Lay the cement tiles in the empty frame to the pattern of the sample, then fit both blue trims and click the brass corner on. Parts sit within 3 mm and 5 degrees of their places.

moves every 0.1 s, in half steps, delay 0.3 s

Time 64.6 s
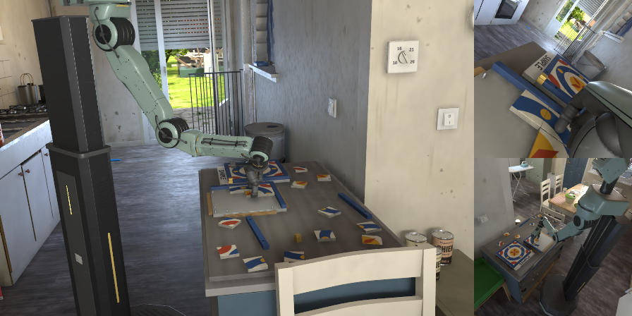C516 R508644637498599516489484598037t519517638i520594639m508552585r486549575e438581630

hold
R499488498t500502500
R501476497500502500500
R509468508496508499500
R516468524489514499500m500500502r500499502
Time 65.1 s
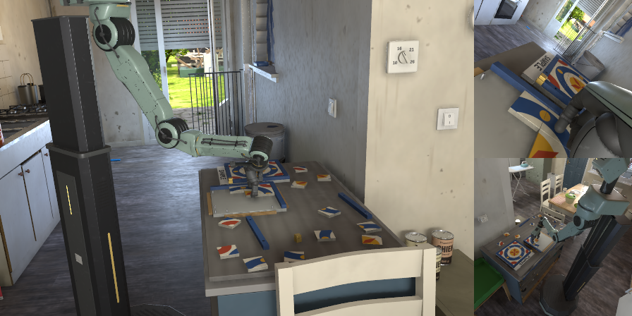C516 R508644638498599516489484598038t520516638i520594639m508552585r486549575e438582631

R533480550485526500500t500499500i500501500m500500503r500499503
R549494573485538500500m500500504r500500504
R562500589485550500500
R570500601488558502500
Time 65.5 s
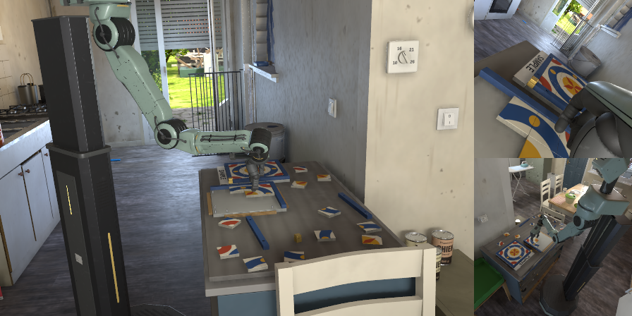C516 R510637640500599512495488599036t520518638i520594639m508552585r486549575e436583633

R573500605494560500500r500500501
R573498603497560499500
R572498601499558498500
R572500599501556496500
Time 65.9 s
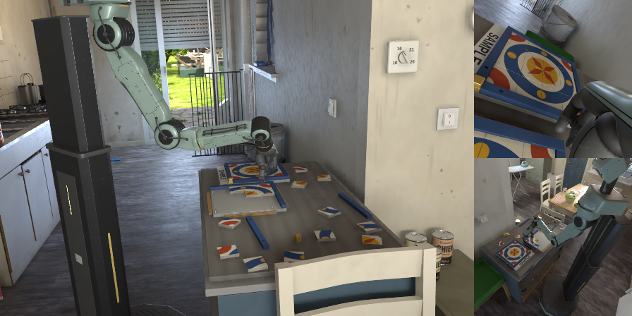C516 R523637658499600501530500595037t520517638i520595639m508552589r486549579e434585642

R569500596501556496500
R565500592501554496500
R564498587501550496500
R560500582501548497500
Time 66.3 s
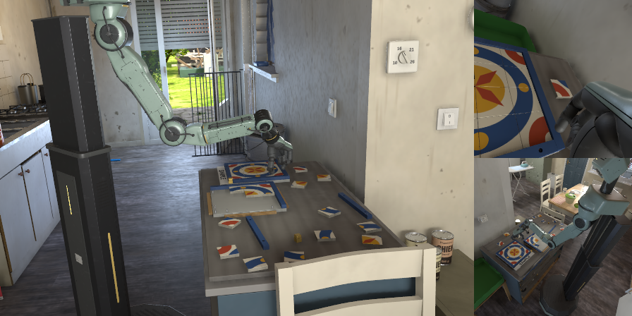C516 R538637680498600499568502574037t520517638i520595639m508552589r486549580e437584651

R557502578501546497500
R552508571499540496500
R547514563499536496500
R538516553499532498500
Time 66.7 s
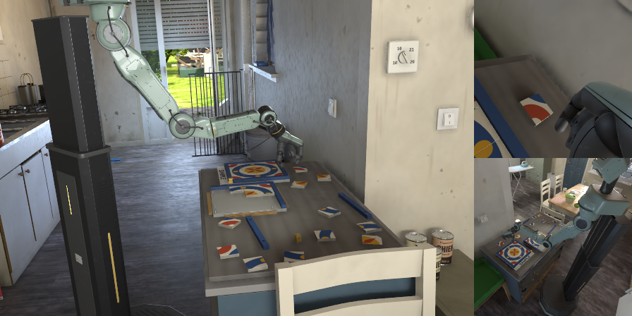C516 R552637699499600500590501543037t520517638i520595639m508552589r486549580e444579662

R527516540499524498500
R516512524499514498500
R507506508
hold
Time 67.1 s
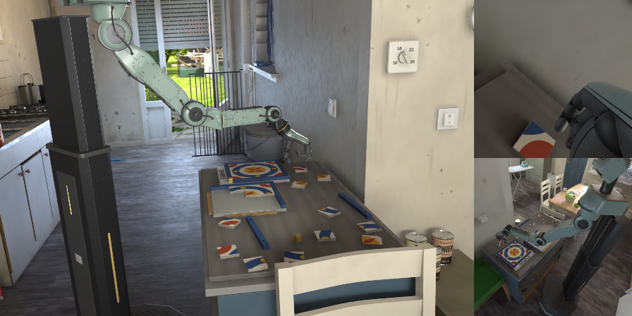C516 R562639713499600500599501516037t520517638i520595639m508552589r486549580e454570673

R499500498
hold
R500510500
R499530498499500498500
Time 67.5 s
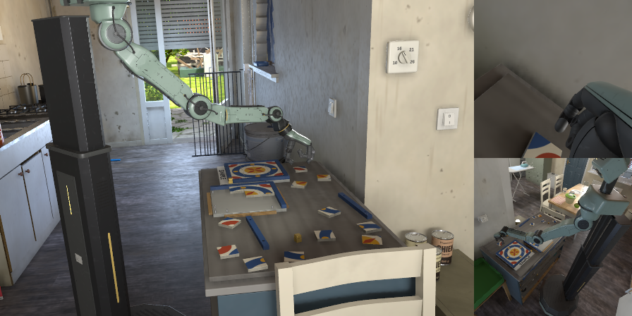C516 R565641716500600500600500510037t520517638i520595639m508552589r486549580e457566677

R499540496
R499534496
R500522500t501503495i501497495
R500516500t502507491i502494491
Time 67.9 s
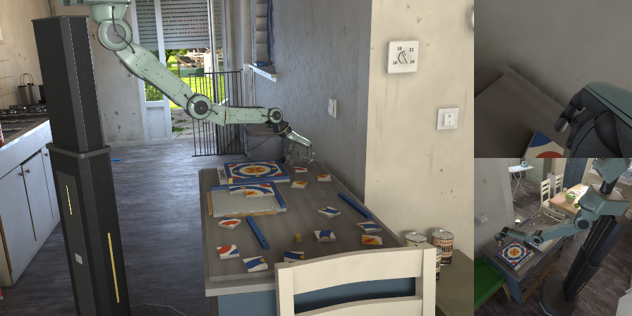C516 R565644716500600500600500510037t520517638i520595639m508552589r486549580e458565677

R500516500t503509492i502491493
R502512499t501502500i500500501
Rt499501503i500497502m500500499r500500499
R500508500500502500500t498503503i500494501m500500496r500500496
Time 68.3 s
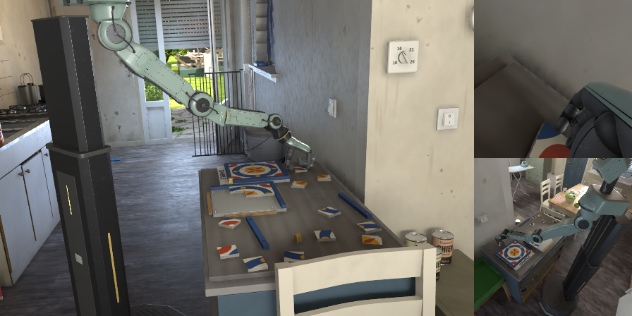C516 R564649715500600500599500510033t521520633i521592634m508552589r486549580e460563678

Rt499506501i501493499
Ri501493499m500500496r500500496
Rt500507498i501493497m500500496r500500497
Rm500500496r500500497
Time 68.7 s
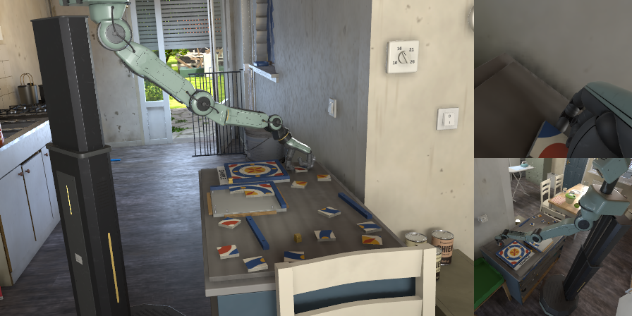C516 R565650716501600500600499509031t521521633i521591634m508552587r486549578e461562678

R497510499t500507499m500500496r500501497
hold
Rm500500496r500501497
R499500498
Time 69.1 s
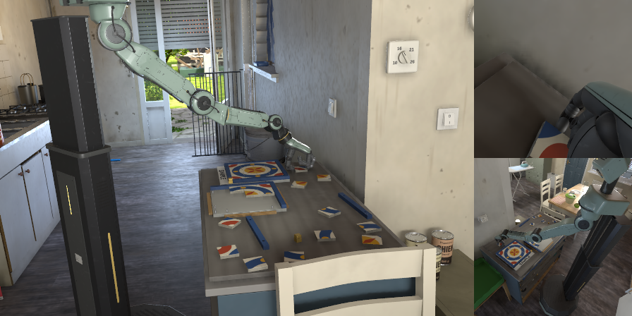C516 R565650716501600500600499509031t521521632i521590633m508552582r486549574e461561678

R499484498m500501497r500501497
R494466496
R486450488500506500500
R474450477500514500500m500501499r500501499
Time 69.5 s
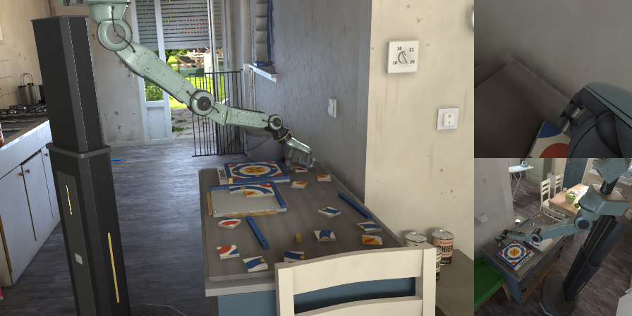C516 R565650716501600500600499509031t521521632i521590633m508552577r486550570e460562678

R462460466500520500500
R453470458501524502500
R441480447501530502500
R428492433499540503500
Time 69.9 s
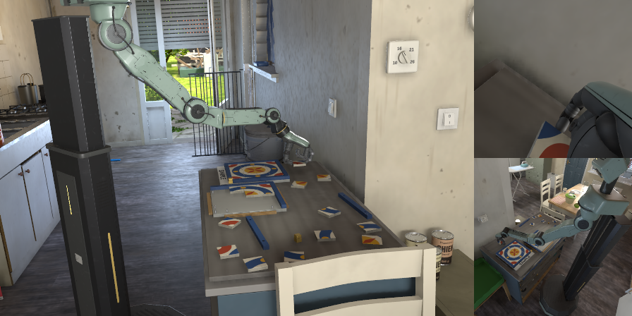C516 R562641713501600500600499504032t521521633i521590633m508553576r486551568e453570675

R416500422499544503500
R412500421498546501500
R412502421498546501500
R414502421499546503500
